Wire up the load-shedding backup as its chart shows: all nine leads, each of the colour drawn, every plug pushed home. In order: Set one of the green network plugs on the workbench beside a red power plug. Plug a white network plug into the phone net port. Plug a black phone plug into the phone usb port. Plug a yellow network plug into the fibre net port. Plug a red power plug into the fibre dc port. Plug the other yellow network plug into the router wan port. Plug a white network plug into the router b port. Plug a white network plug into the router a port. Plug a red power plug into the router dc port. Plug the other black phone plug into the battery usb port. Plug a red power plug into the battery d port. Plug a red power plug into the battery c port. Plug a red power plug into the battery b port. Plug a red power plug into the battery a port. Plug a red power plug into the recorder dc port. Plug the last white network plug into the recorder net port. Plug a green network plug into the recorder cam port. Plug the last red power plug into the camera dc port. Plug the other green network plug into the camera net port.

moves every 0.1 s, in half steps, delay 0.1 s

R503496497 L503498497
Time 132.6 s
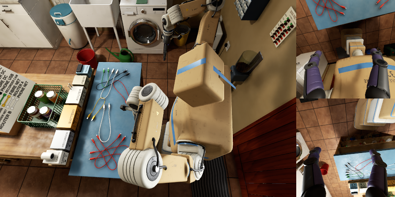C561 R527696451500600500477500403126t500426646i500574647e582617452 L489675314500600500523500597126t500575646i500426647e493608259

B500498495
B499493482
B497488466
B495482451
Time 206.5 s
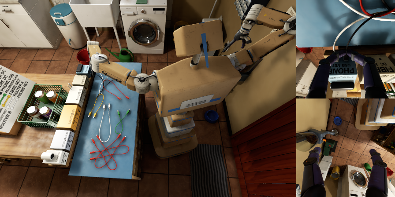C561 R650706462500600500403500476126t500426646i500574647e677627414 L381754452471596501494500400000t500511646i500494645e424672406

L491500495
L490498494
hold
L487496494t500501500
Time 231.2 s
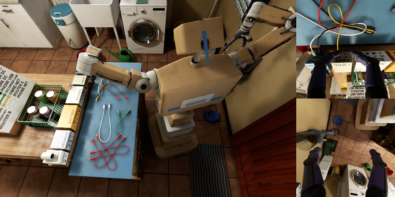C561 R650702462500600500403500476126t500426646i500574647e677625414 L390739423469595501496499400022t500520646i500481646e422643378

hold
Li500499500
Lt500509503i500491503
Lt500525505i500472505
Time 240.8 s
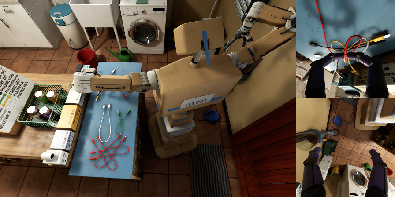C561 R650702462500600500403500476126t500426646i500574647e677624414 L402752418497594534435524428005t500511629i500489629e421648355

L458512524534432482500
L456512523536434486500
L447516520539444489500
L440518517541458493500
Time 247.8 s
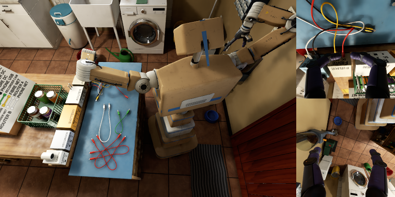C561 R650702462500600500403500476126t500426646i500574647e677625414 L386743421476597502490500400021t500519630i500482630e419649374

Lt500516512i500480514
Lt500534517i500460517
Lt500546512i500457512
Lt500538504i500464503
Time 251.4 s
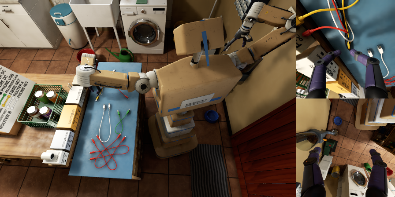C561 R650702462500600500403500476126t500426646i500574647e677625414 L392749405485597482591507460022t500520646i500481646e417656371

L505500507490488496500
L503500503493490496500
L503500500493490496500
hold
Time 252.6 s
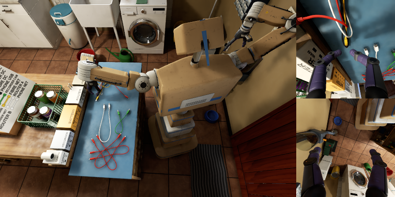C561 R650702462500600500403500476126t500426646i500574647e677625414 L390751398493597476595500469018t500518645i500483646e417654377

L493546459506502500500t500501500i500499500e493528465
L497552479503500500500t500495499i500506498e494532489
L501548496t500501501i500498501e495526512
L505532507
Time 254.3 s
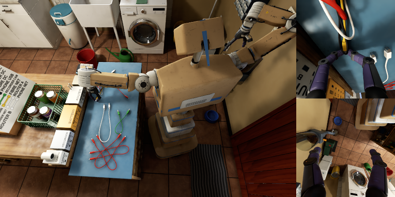C561 R650702462500600500403500476126t500426646i500574647e677624414 L390764394494598480595499468005t500511647i500489647e415662372

Lt500487493i500519490
Lt500487494
Lt500489496i500516493
Lt500494498i500510496
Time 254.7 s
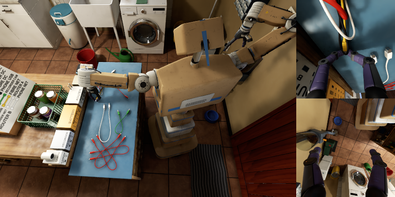C561 R650702462500600500403500476126t500426646i500574647e677624414 L389765394494598480595500468002t500510645i500491646e415662372

Lt500495498i500508497
Lt500494497i500511495
L501496496t500491496i500514494
L499496483500502500500t500492497i500512495
L496494468500506500500t500494498i500509497
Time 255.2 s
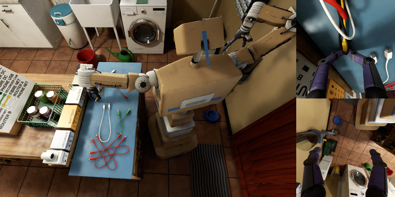C561 R650702462500600500403500476126t500426646i500574647e677624414 L389765394494598480595500468003t500510646i500490646e415662372

L494494455500516500500
L494496449499524502500i500510496e503500454
L497498452499524502500
L497496460500520500500t500496498i500507497
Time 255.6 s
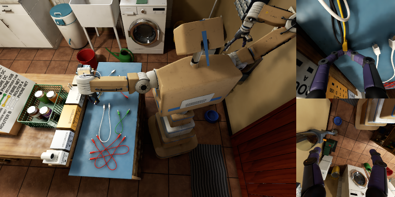C561 R650702462500600500403500476126t500426646i500574647e677625414 L388764386492598480591500458003t500510646i500490647e415664363

L498496475500512500500t500499499i500502499
Lt500501500i500499500
Lt500503500i500497500
Lt500505500i500495500
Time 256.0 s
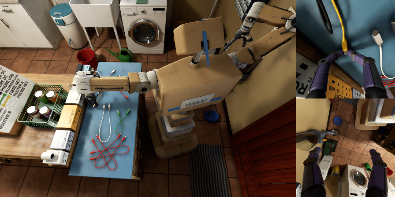C561 R650702462500600500403500476126t500426646i500574647e677624414 L387764381489598481587500450005t500511646i500489647e416659361

Lt500507500i500493500
Lt500505500i500495500
hold
L503494497
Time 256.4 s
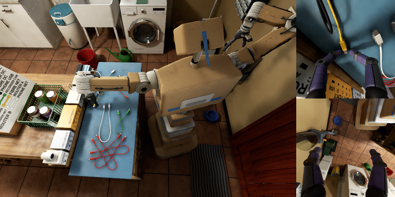C561 R650702462500600500403500476126t500426646i500574647e677624414 L387764381489598481587500450018t500518646i500483647e416659361

L503480500
L506464505499500502500i500499500
L517454523495500503500
L528452541490500505500t500501500i500499500
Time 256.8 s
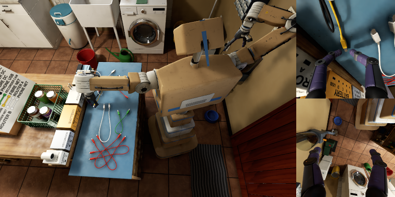C561 R650702462500600500403500476126t500426646i500574647e677624414 L387761381489598481587500450020t500518646i500482647e417657361

L528458541490500505500
L520470531493500505500e503482540
L511484515496500502500
hold
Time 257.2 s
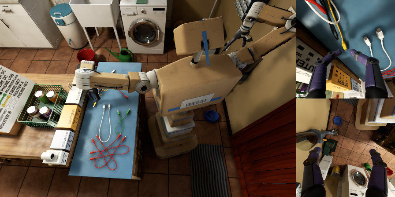C561 R650702462500600500403500476126t500426646i500574647e677624414 L392753389485596475587500450021t500519646i500481647e417654366

hold
L501498498
hold
hold
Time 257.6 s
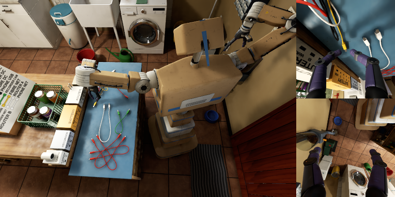C561 R650702462500600500403500476126t500426646i500574647e677625414 L392752390485596474587500450021t500519646i500481647e417653368

L497508497498492496500
L491520495495482490500
L485534492493472483500
L484542491493468483500
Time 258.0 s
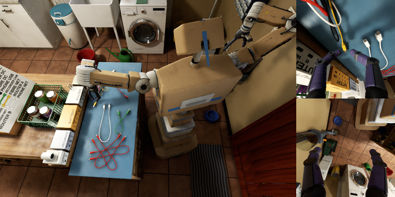C561 R650702462500600500403500476126t500426646i500574647e677625414 L391755390491595472590496456021t500519646i500481647e417655372

L488542492496478489500
L497534492t500495500i500506500
L501518493501498498500
Lt500495500i500506500
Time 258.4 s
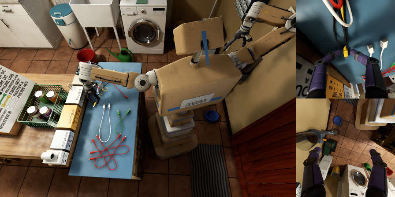C561 R650702462500600500403500476126t500426646i500574647e677625414 L389764389504595468595486470020t500519646i500482647e416662381

Lt500495500i500505500
Lt500495500i500505500
Lt500496498i500506498
Lt500489495i500516493
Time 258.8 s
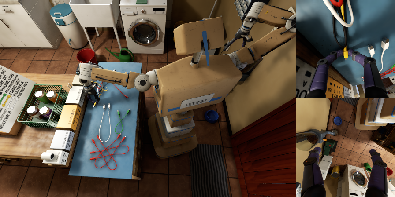C561 R650702462500600500403500476126t500426646i500574647e677625414 L389764388504595468595486471009t500513647i500488647e416662381

Lt500483491i500525486
Lt500482491i500527485
Lt500484492i500524487
Lt500490496i500516493
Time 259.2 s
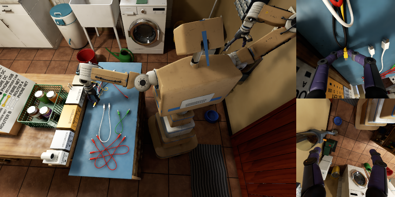C561 R650702462500600500403500476126t500426646i500574647e677625414 L389764388504595468595486471006t500512645i500489646e416662381

Lt500492497i500513495
hold
L501494498t500490496i500515494
L501480498t500489495i500517492
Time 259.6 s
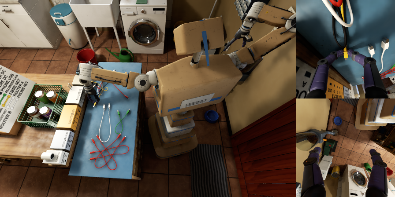C561 R650702462500600500403500476126t500426646i500574647e677625414 L389764388504595468595486471007t500512646i500489646e416662381

L501462498500504503500
L505450504503522505500
L508446509505544507500t500488495i500519491
L508454512508562509500t500485493i500523488
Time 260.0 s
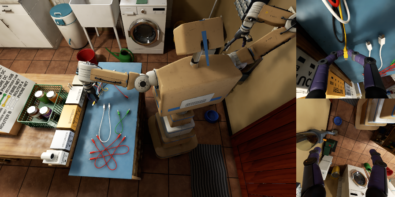C561 R650702462500600500403500476126t500426646i500574647e677625414 L389758389500595469593488464007t500512646i500489646e417658377

L507466514512572511500t500483492i500526486e507470440
L507472517515576510500t500488495i500518491e512466441
L507472517516578509500t500487494i500521490e519458439
L505472515516576506500t500484492i500524487e525454442
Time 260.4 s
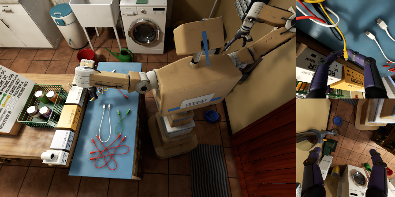C561 R650702462500600500403500476126t500426646i500574647e677624414 L390751393480596483563499423006t500512646i500489646e418651364

L505474512520574504500t500482491i500528485e530454439
L504478514536566502500t500480490i500531482e539458422
L502486513552552501500t500478488i500534479e541478411
L502494510567530500500t500476487i500535478
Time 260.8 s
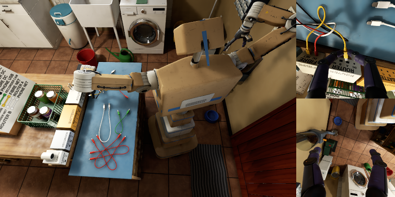C561 R650702462500600500403500476126t500426646i500574647e677624414 L390746397474596512515516402005t500511645i500490646e425642350

L502500510578512496500
L499506510581500496500
L499510510582494495500
L496514507572492494500
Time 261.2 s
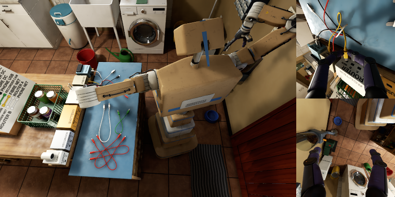C561 R650702462500600500403500476126t500426646i500574647e677625414 L391746401479576561503563422005t500511645i500489646e430648332

L495516506561492495500e477604496
L488510505548494500500e487600494
L477502499529496507500e529588451
L487508497517498502500t500480490i500530482e574604416
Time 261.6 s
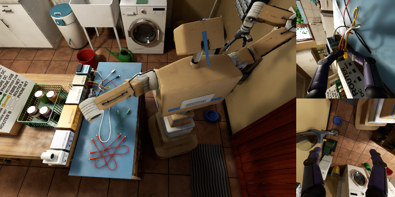C561 R650702462500600500403500476126t500426646i500574647e677624414 L389748403477542588509591458005t500511645i500489646e427669328

L504512501518500495500t500482491i500528484e574606434
L506508505517500493500t500479489i500531481e541580477
L496508505513498498500t500477487i500534478e518550497
L490506502511498499500t500480490i500530482e514544502
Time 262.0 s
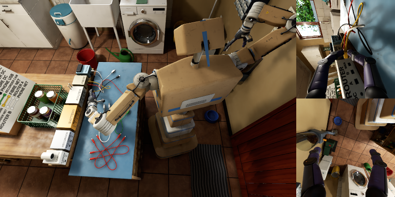C561 R650702462500600500403500476126t500426646i500574647e677624414 L387750404476531592510595471005t500511645i500489646e440689316

L490506502511500499500t500486494i500522489e519548503
L487510499514498499500t500490496i500517492e522560508
L482514500520498499500e521574521
L482514500520498499500e517568526
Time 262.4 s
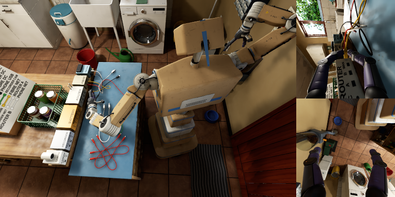C561 R650702462500600500403500476126t500426646i500574647e677624414 L385752404475522594511597480006t500512646i500489646e444700317

L490506502
hold
hold
hold
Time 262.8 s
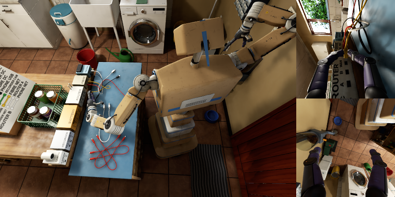C561 R650702462500600500403500476126t500426646i500574647e677624414 L382755404475514596512599489006t500512646i500489646e446708321

hold
hold
hold
L501498498
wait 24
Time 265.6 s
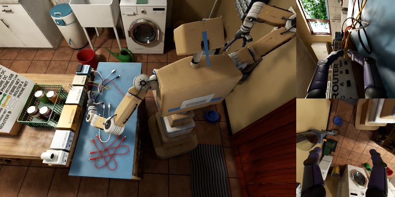C561 R650702462500600500403500476126t500426646i500574647e677624414 L382755404475514596512599489006t500512646i500489646e446708321

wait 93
Lt500488495i500516493
hold
hold
hold
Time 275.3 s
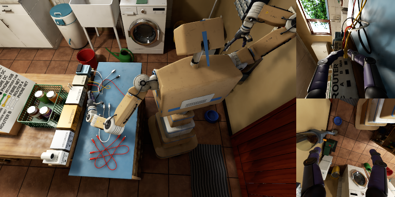C561 R650702462500600500403500476126t500426646i500574647e677624414 L382755404475514596512599489006t500512646i500489646e446708321

hold
hold
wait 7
L500496500503500500500
L497496497504504498500
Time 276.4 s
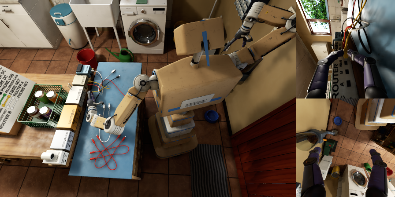C561 R650702462500600500403500476126t500426646i500574647e677624414 L382755404475514596512599489006t500512646i500489646e446708321

L492498493506510500500
L490498494506514500500
L489498498504508501500
L490498499
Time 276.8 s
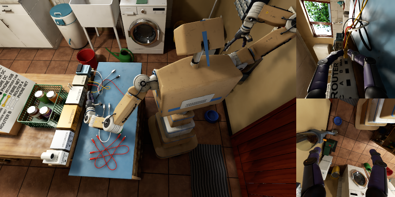C561 R650702462500600500403500476126t500426646i500574647e677624414 L381754403481510598512599492006t500512646i500489646e443710324

L492498501500500503500
L492498501499500504500
L493500499
L493500499500500503500
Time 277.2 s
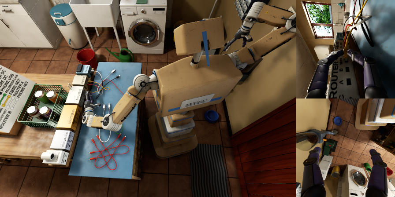C561 R650702462500600500403500476126t500426646i500574647e677624414 L378755404481509598510599492006t500512646i500489646e442711327

L494498500502500504500
L496498499
L496498499500500503500
L496498499499500504500
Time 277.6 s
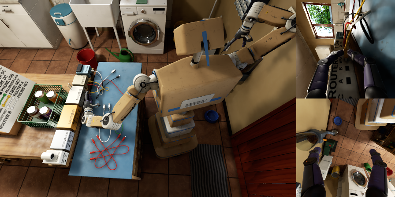C561 R650702462500600500403500476126t500426646i500574647e677624414 L377755404481508598508599493006t500512646i500489646e441712328

L496498499496500505500
L494498500496500505500t500487494i500519491
L494498500499500504500t500485493i500522489
L492498501503500503500t500482491i500526486
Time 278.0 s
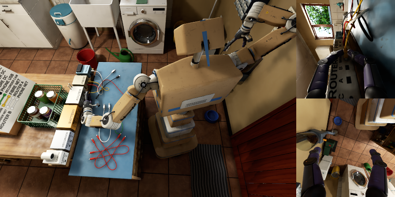C561 R650702462500600500403500476126t500426646i500574647e677624414 L376755404481510598505599491006t500512646i500489646e440712329

L490498499504498501500t500480490i500529484
L489498501t500478488i500532481
L487498499499498502500t500476486i500534478
L486496501496500502500
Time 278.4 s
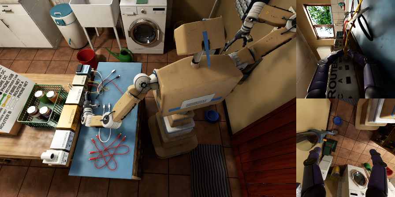C561 R651703462500600500403500476126t500426646i500574647e677624414 L376755404481507598504600493006t500512646i500490646e440713331

L489496501494500500500i500534479
L487496499e492500509
L486496501e492506515
L486496501502498501500
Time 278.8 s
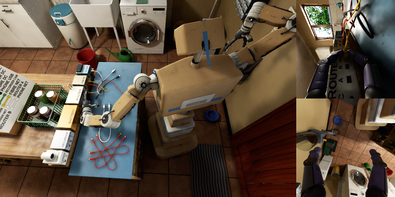C561 R651703462500600500403500476126t500426646i500574647e677624414 L375756404482510598504599490005t500512645i500490646e439712331

L498498499500500500500
L498498499500500500500
hold
hold
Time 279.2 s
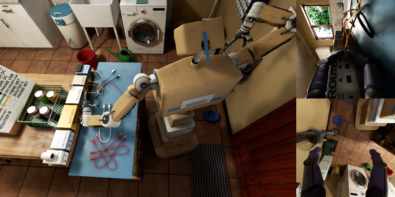C561 R650702462500600500403500476126t500426646i500574647e677624414 L375756404482509598504600491005t500512645i500490646e439713332

hold
hold
hold
L493496502502498501500
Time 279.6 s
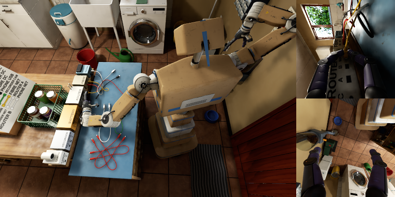C561 R650702462500600500403500476126t500426646i500574647e677624414 L375756404482509598504600491005t500512645i500490646e439713332

L490494502500498503500
L487494502497498503500
L485494502
L486496504
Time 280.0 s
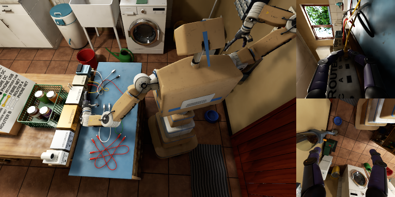C561 R651703462500600500403500476126t500426646i500574647e677625414 L374756404481510598503600491005t500512645i500490646e439713332

L486496504503498500500
L487496502504498501500
L489496501504498501500
L490496499502498501500
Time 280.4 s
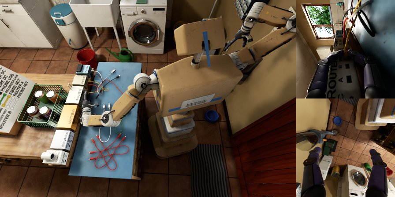C561 R651702462500600500403500476126t500426646i500574647e677625414 L374756404481508598503600492005t500512645i500490645e438714333

L490496499499498502500
L492494501496500502500
L493494502494500500500
hold
